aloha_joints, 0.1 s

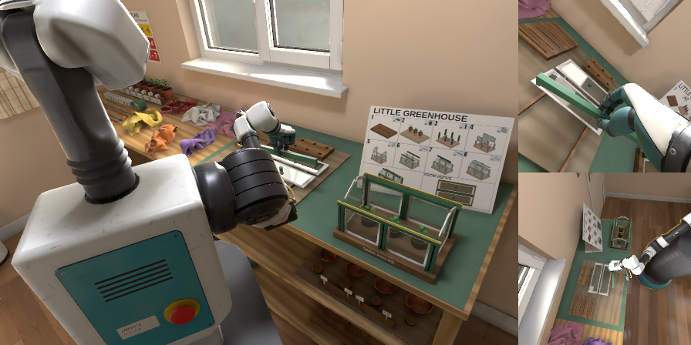R joints 35 17 81 -13 -90 45, 565 -433 929, 0 0 -100, 59 -81 0, 6, tips 15 36 124, 24 57 126, 6 57 126, -10 42 56, -22 42 51. Torso joints 354. Base. Camera -380 -102 1555, 79 -20 -58, -33 -94 -13
[0.619, 0.296, 1.418, -0.220, -1.563, 0.785, 0.07, 0.015, 0.036, 0.124, 0.024, 0.057, 0.126, 0.006, 0.057, 0.126, -0.010, 0.042, 0.056, -0.022, 0.042, 0.051, 0.354, 0.000, 0.000, 0.000]

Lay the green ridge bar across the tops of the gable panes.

[0.611, 0.393, 1.548, -0.097, -1.658, 0.712, 0.00, 0.017, 0.054, 0.118, 0.022, 0.049, 0.123, 0.005, 0.049, 0.122, -0.010, 0.042, 0.057, -0.022, 0.042, 0.051, 0.354, 0.000, 0.000, 0.001]
